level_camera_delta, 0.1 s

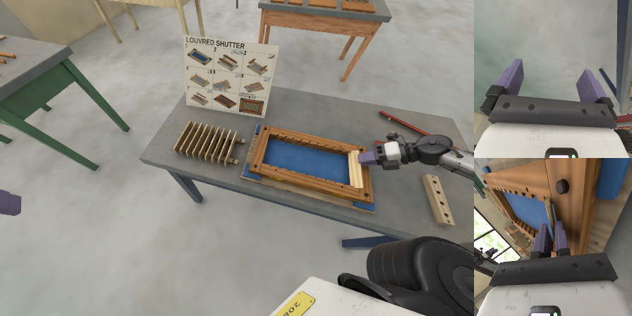R 482 528 298, -68 70 20, 68 71 -20, 11. L -457 292 43, 0 100 0, 84 0 55, 94. Base. Head -33 60. Camera 582, 0 87 50, 100 0 0

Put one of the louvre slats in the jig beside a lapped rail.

R500499500500500500509 L500500500 B500500500
